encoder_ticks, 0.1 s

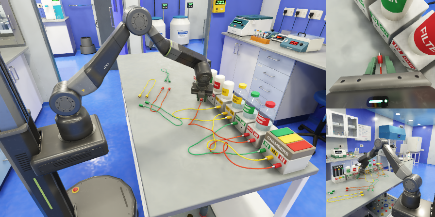R joints 8 56 61 30 51 -72, 731 -60 19, 31 35 -88, 74 -68 0, 26. Torso joints 469. Base. Camera 125 -812 547, 37 77 -53, 90 -44 -2
2134,2682,2742,2387,2623,1232,26,469,0,0,2048

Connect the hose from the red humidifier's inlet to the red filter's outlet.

2134,2684,2743,2388,2620,1230,26,469,0,0,2048
